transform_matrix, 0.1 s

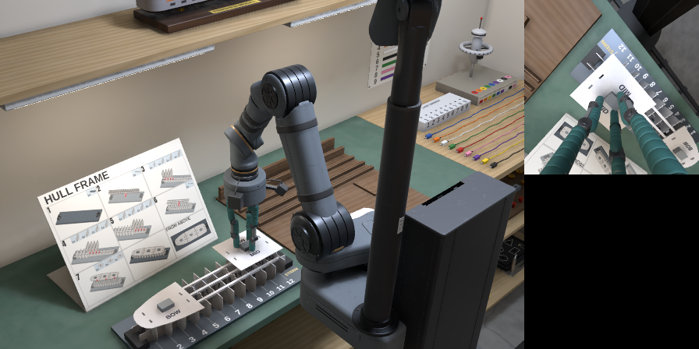R 397 117 117, 0 -1 -100, -100 0 0, 31. Base. Camera -621 943 1125, 64 -55 -53, -65 -76 1
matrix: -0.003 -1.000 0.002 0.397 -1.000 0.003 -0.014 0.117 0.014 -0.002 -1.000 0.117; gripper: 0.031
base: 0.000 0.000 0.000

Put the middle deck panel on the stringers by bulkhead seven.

matrix: 0.004 -1.000 0.008 0.408 -1.000 -0.004 0.003 0.170 -0.003 -0.008 -1.000 0.115; gripper: 0.027
